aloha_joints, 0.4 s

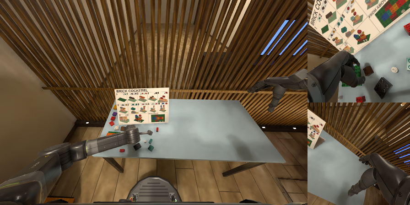R joints 31 102 -22 110 -88 60 -162, 395 -470 444, 0 0 -100, 100 0 0, 96, tips 15 -12 123, 21 106 124, 4 106 125, -13 107 122, -28 104 102. L joints 38 31 -79 100 6 -86 82, 414 156 62, -5 20 -98, -97 -23 0, 25, tips 15 -19 124, 15 -75 126, 6 -43 74, -10 -41 66, -21 -39 60. Torso joints 385. Base. Head 0 46. Camera 71 -2 758, 70 0 -72, 0 -100 0
[0.668, 0.547, -1.375, 1.737, 0.101, -1.509, 1.427, 0.26, 0.015, -0.019, 0.124, 0.015, -0.075, 0.126, 0.006, -0.043, 0.074, -0.010, -0.041, 0.066, -0.021, -0.039, 0.060, 0.545, 1.772, -0.380, 1.924, -1.537, 1.053, -2.827, 1.00, 0.015, -0.012, 0.123, 0.021, 0.106, 0.124, 0.004, 0.106, 0.125, -0.013, 0.107, 0.122, -0.028, 0.104, 0.102, 0.385, 0.000, 0.000, 0.000, 0.000, 0.801]

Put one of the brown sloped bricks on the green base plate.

[0.645, 0.514, -1.410, 1.615, 0.067, -1.412, 1.463, 0.21, 0.015, -0.023, 0.124, 0.015, -0.070, 0.126, 0.006, -0.044, 0.074, -0.010, -0.041, 0.066, -0.021, -0.040, 0.060, 0.545, 1.772, -0.379, 1.924, -1.537, 1.054, -2.828, 1.00, 0.015, -0.012, 0.123, 0.021, 0.106, 0.124, 0.004, 0.106, 0.125, -0.013, 0.107, 0.122, -0.028, 0.104, 0.102, 0.384, 0.000, 0.000, 0.000, -0.001, 0.800]
